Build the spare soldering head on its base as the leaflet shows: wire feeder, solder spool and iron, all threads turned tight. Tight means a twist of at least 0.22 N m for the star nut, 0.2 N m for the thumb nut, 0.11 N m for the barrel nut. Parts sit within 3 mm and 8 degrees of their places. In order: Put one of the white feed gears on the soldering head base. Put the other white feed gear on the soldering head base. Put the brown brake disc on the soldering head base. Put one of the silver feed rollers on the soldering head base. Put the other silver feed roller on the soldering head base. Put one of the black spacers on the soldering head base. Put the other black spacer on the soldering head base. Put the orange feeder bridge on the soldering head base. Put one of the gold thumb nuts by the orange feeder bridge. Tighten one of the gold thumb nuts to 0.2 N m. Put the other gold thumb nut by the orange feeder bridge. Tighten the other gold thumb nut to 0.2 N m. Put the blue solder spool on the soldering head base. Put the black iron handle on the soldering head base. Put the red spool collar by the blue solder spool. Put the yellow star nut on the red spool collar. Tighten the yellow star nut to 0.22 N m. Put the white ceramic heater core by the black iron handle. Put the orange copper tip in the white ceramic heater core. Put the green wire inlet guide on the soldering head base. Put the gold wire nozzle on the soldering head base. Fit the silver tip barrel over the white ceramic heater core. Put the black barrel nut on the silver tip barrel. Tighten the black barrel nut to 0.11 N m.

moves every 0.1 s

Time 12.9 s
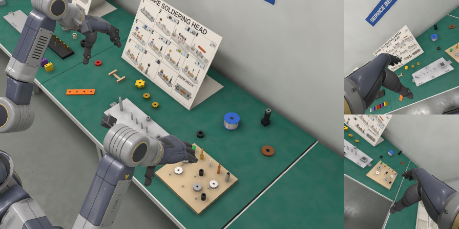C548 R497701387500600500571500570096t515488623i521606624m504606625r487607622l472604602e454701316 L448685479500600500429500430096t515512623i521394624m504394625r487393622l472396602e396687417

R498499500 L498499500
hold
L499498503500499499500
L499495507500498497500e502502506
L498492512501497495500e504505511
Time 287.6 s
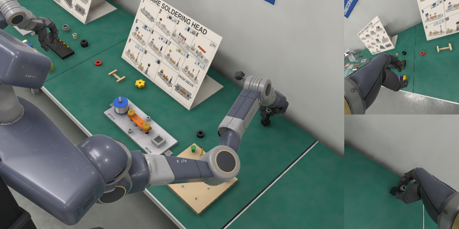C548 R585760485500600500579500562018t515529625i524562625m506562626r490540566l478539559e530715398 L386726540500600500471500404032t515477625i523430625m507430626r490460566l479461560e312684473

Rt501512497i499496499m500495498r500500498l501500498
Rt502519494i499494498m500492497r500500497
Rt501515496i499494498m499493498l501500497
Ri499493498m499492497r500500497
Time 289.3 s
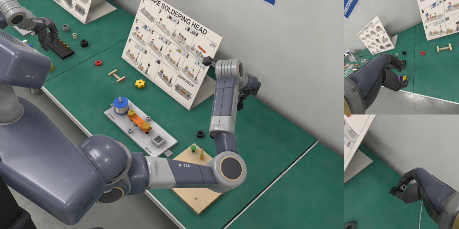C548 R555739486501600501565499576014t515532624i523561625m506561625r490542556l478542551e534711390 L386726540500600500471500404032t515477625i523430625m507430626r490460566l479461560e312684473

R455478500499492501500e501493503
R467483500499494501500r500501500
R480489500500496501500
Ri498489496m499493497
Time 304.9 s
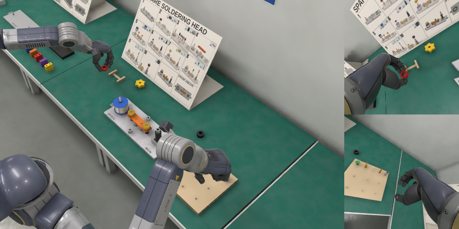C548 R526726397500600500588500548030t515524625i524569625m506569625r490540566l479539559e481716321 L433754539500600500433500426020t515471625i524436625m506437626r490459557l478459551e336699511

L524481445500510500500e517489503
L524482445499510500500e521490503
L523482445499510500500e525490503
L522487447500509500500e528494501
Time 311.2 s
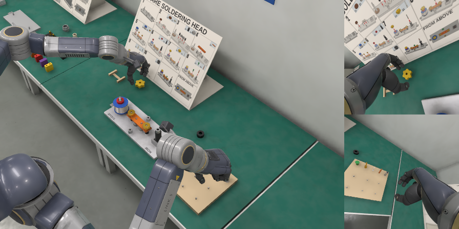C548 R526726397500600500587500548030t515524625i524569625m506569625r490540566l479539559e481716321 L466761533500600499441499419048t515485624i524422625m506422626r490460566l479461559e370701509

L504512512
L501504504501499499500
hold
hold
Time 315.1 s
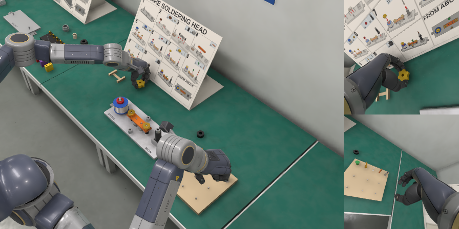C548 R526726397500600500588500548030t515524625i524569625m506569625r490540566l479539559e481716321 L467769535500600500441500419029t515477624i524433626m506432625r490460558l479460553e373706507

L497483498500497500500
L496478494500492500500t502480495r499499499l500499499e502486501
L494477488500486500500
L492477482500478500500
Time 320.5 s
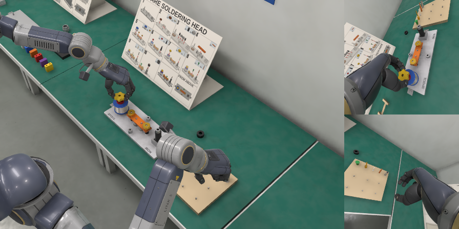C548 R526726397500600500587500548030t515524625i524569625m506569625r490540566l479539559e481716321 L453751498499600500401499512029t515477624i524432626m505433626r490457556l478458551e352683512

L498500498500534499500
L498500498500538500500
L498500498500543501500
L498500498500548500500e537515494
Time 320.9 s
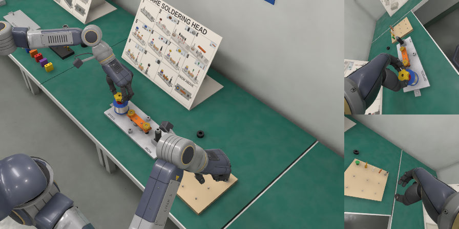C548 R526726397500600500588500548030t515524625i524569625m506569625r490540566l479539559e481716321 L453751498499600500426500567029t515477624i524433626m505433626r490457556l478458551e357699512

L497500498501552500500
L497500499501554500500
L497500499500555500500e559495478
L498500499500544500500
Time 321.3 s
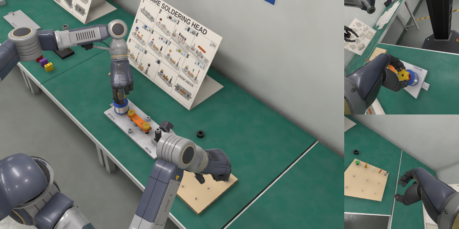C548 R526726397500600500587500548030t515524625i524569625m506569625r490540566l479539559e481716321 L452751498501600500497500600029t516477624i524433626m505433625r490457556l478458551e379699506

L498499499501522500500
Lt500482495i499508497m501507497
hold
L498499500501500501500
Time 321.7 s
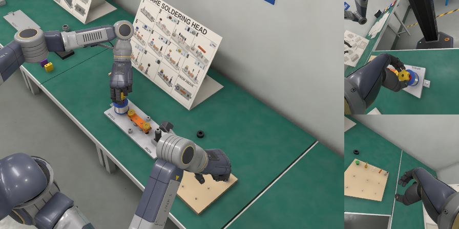C548 R526726397500600500587500548030t515524625i524569625m506569625r490540566l479539559e480716321 L452752497501600500508500600029t515478624i524434625m506434625r490457556l478458551e385699503

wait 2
L498499500t500490498i500504499m500504499
Lt500499500i500501500m500501500
Lt500501500i500499500m500499500
Lt500502500i500497500m500497500
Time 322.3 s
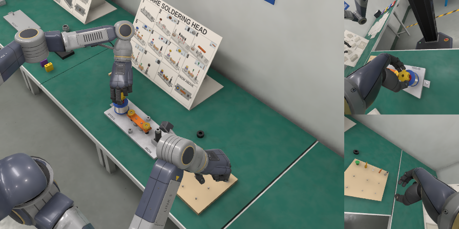C548 R526726397500600500588500548030t515524625i524569625m506569625r490540566l479539559e480716321 L452751497500600500509500600032t515480624i524433625m506433626r490457556l478458551e386698503

Lt500503500i500496500m500496500
Lt500506500i500492500m500490500r500501502l500501501
Li500492500r500503503l500502504
Lt500502500r500502506l501503504
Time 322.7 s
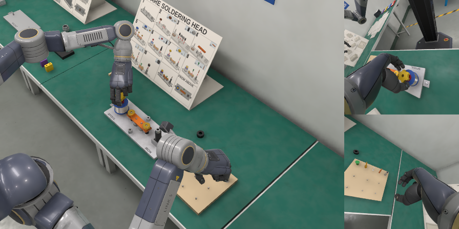C548 R526726397500600500588500548030t515524625i524569625m506569625r490540566l479539559e480716321 L452751497500600500508500600046t515486624i524424625m506423626r490459558l478460553e386698503

Lt500499500r500501504l501501505
Lr500500503
Lr500500502l500500503
Lr500500502
L499500500500489500500r500500502l500500502
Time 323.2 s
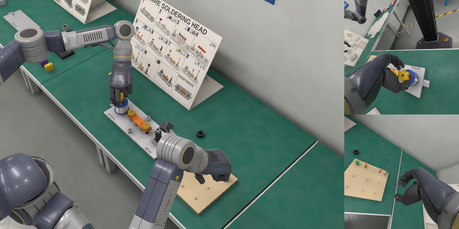C548 R526726397500600500588500548030t515524625i524569625m506569625r490540566l479539559e480716321 L452751498500600500508500600046t515484624i524423625m506422626r490460563l478461558e385698503

L499500500500467500500r500500502e465505516
L499500501500452499500r500500502
L499499501500447499500r500500502l501500501e445501518
L499498500500447499500
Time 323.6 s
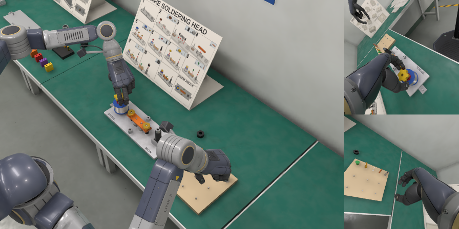C548 R526726397500600500587500548030t515524625i524569625m506569625r490540566l479539559e481716321 L452752498499600501447499585046t515484624i524423625m506422626r490460565l479460559e366700510

L500498499499449499500e457489508
Re501499501 L501498500499453499500e470473504
L500499500500459499500
L499500500500464500500
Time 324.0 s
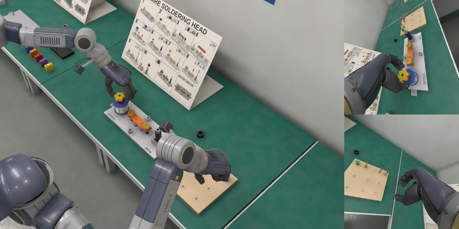C548 R526726397500600500588500548030t515524625i524569625m506569625r490540566l479539559e481716321 L453751498499600501404499529046t515484624i524423625m506422626r490460566l479460560e352689512

L499500500500467500500e503460495
L498500500500468499500
L498499499500469500500e509479495
L499499499500469500500e509502500
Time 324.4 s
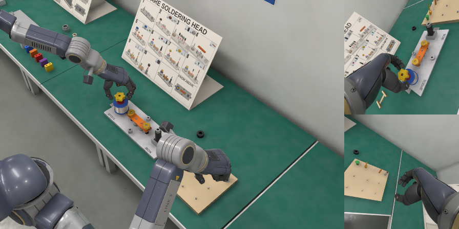C548 R526726397500600500588500548030t515524625i524569625m506569625r490540566l479539559e481716321 L452752498499600500402499481046t515484624i524423625m506422626r490460566l479460560e354675510

L500500501500466500500
L500499501500462499500
L499499501500458499500
L499499500500452500500e542500490
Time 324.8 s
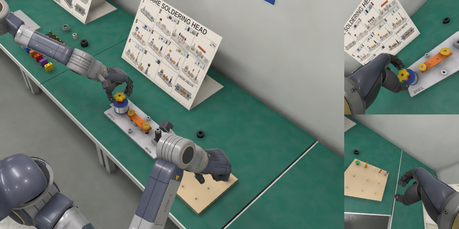C548 R526726397500600500587500548030t515524625i524569625m506569625r490540566l479539559e481716321 L452751499500600499428500431046t515484624i524423625m506422626r490460566l479460560e363676509

L498500500500448501500
L498499500500446501500e549506483
L498500500500445501500
L498500500500445501500e544514479
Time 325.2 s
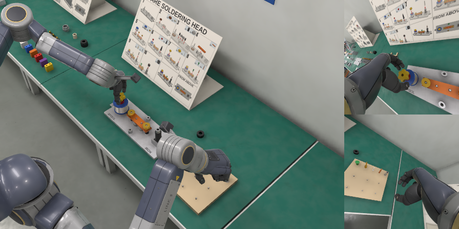C548 R526726397500600500588500548030t515524625i524569625m506569625r490540566l479539559e481716321 L452751499501600499501499400046t515484624i524423625m506422626r490460566l479460560e383678503

L497500499500445501500
L496501498500445501500e534511477
L496501498499447501500e531498474
L499499499500465500500e521494480
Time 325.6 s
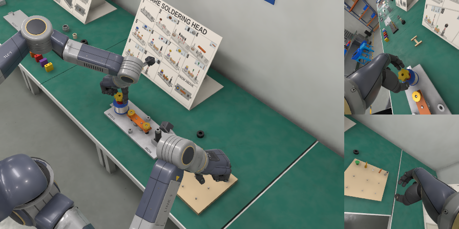C548 R526726397500600500588500548030t515524625i524569625m506569625r490540566l479539559e481716321 L451752499500600500575500434046t515484624i524423625m506422626r490460566l479460560e398681493

L500498499500487500500
hold
hold
hold
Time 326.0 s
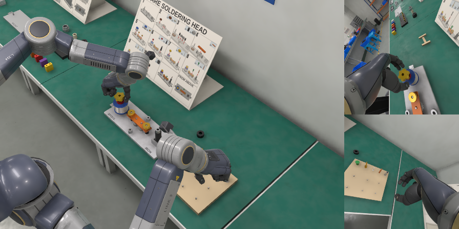C548 R526726397500600500587500548030t515524625i524569625m506569625r490540566l479539559e481716321 L452751498500600500582500443046t515484624i524423625m506422626r490460566l479460560e400681491

hold
Lt500495500i500504500m500505500
hold
Lt500495500i500505500m500505500
Lt500496500i500504500m500505500
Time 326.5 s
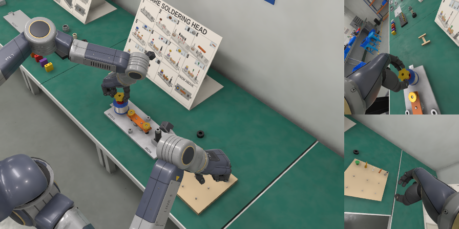C548 R526726397500600500588500548030t515524625i524569625m506569625r490540566l479539559e481716321 L452751498500600500582500443038t515480624i524427625m506427625r490460566l479460560e400681491

Lt500496500i500504500m500505500
Lt500496500i500504500m500505500
Lt500495500i500499500m500501500
Lt500495499i499502500m500503499
Lt500489497i499505499m500506497r500500497l500500498
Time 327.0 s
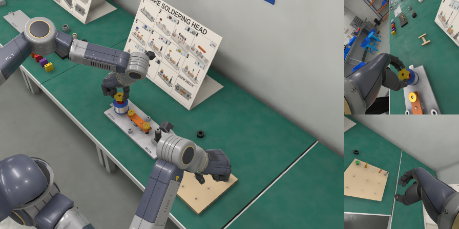C548 R526726397500600500587500548030t515524625i524569625m506569625r490540566l479539559e481716321 L452751498500600500582500443032t516476625i524429625m506430626r490460566l479460560e400681491

Lt500488497i499507499m500508497
Lt500489498l500500497
Lt500489498r500500497
Ll501500498
Lr500500497l501499498
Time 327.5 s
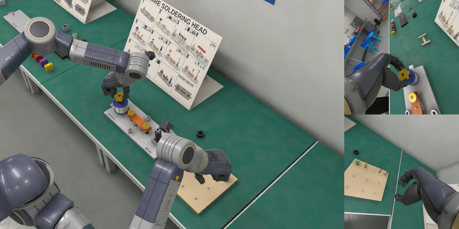C548 R526726397500600500587500548030t515524625i524569625m506569625r490540566l479539559e481716321 L452751498500600500582500443030t516476624i524430625m507431625r490460561l479460556e400681491

hold
Lt500488497i499506499r500500497l500500498
hold
Lt500487497i500507499m499508498r500499497l500500498
Li500507498l500499498
hold
L499500500500508499500t500487497r499499499l500499498
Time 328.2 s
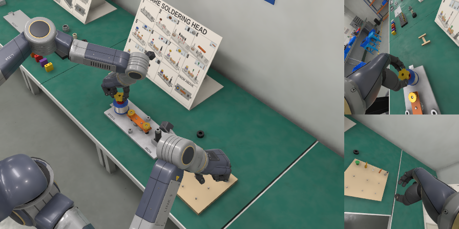C548 R526726397500600500588500548030t515524625i524569625m506569625r490540566l479539559e481716321 L452751498500600500582500443030t516475624i524430625m506431626r491459557l479459552e400681491

L499500501500530499500e488486508
L499499501500548500500t500486496m500509497r499499499l500499499
L499499500500554500500t501484496i499508498r500499499e473479515
L500499500500554500500m500510497
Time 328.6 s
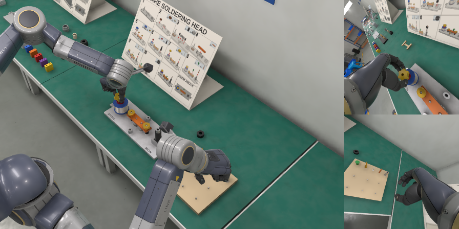C548 R526726397500600500587500548030t515524625i524569625m506569625r490540566l479539559e481716321 L452752499500600500533500406029t515475624i524430625m506431626r490458556l478458551e392673496

L500499500500554500500e464484517
L500499500499554499500r500499500
L500499499499553499500e456491517
L500500498500552499500e455501517
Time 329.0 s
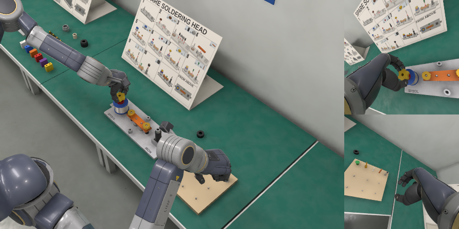C548 R526726397500600500587500548030t515524625i524569625m506569625r490540566l479539559e481716321 L452752499499600499453499412029t515475624i524431625m506431626r490457556l478458551e373667504

L500500498500548499500e457513517
L500500498499544500500
L499500498499540500500
L499499498499534499500
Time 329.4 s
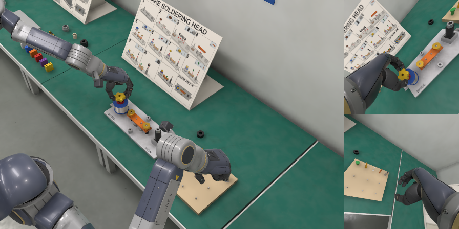C548 R526726397500600500587500548030t515524625i524569625m506569625r490540566l479539559e481716321 L452752499499600500407499462029t515475624i524431625m506431626r490457556l478458551e357672509

L499499498500531500500
L500500498500531500500
L499499498500533500500
L499499498500534499500
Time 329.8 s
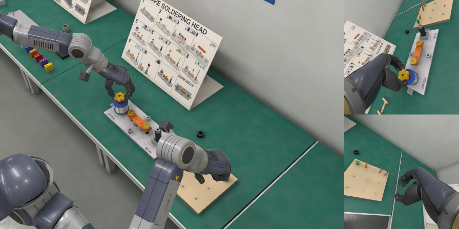C548 R526726397500600500587500548030t515524625i524569625m506569625r490540566l479539559e481716321 L453752498499600501400499510029t514476624i524431625m506431626r490457556l478458551e352684512

L499500498499536499500
L498499498500541500500
L498499498501546500500e531523496
L498500498500550500500t502483496m500509497
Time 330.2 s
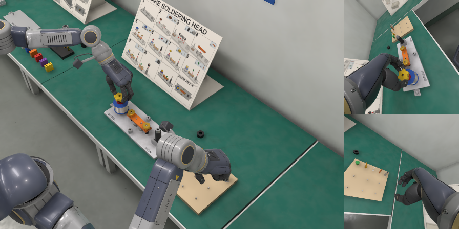C548 R526726397500600500588500548030t515524625i524569625m506569625r490540566l479539559e481716321 L452752498500600501425499566029t515476624i524431625m506432626r490457556l478458551e358698512

L498500498500553500500e552505488
L498500498500554500500
L498500498501553500500e561492477
L498499498501536501500
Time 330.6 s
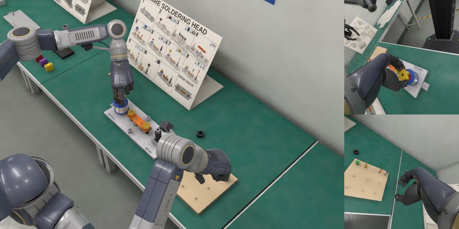C548 R526726397500600500588500548030t515524625i524569625m506569625r490540566l479539559e481716321 L452752498501600500496500600029t515476624i524432625m506432625r490457556l478458551e381699505

L498499499501514501500
hold
hold
L498499499500500500500
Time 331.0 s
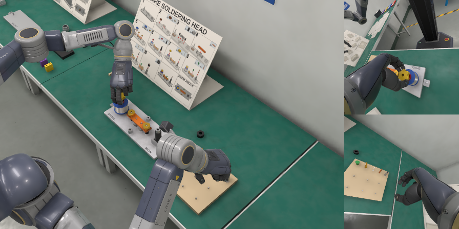C548 R526726397500600500587500548030t515524625i524569625m506569625r490540566l479539559e481716321 L452752498500600500508500600029t516477625i524432625m506433625r490457556l478458551e386698503

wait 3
Li499506499m500506497
Lt500492499i499503500m500503499
Lt500501500i500499500m500499500
Lt500502500i500498500m500498500
Lt500502500i500497500m500497500
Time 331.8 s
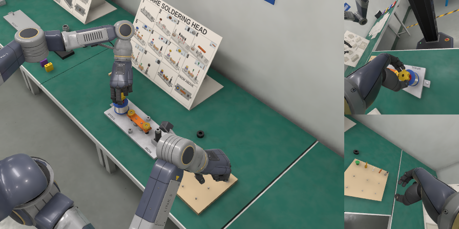C548 R526726397500600500588500548030t515524625i524569625m506569625r490540566l479539559e481716321 L452751497501600499509501600033t516480625i524431625m506432625r490457556l478458551e386698503

Lt500502500i500496500m500496500
L499500501t500505499i500493500m500492500r500502502l500501502
Lt499505499m500493500r500503504l500501503
Lt499503499r500502507l501502506
